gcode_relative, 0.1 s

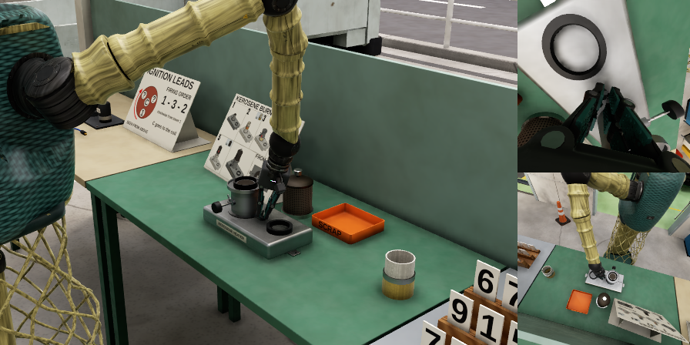R 609 -358 88, -3 30 -95, -57 78 26, 12. Base. Camera -748 -1468 909, 71 59 -37, 64 -77 0

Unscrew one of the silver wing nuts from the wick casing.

G91 G1 X0.3 Y0.2 Z2.0 A-0.1 B0.2 C-0.7 S11.5
